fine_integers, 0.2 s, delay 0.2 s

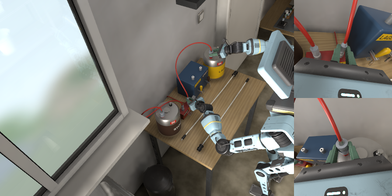R 723 -266 1056, 87 18 -45, 20 -98 1, 32. L 708 103 903, 85 -31 -42, -32 -95 3, 16. Base. Camera 13 1133 2525, 47 -42 -78, -79 -59 -16
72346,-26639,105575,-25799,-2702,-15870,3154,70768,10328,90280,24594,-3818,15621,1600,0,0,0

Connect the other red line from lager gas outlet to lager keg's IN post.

72339,-26613,105185,-25850,-2706,-15785,2156,70865,10429,89771,24665,-3802,15572,30,1,11,0
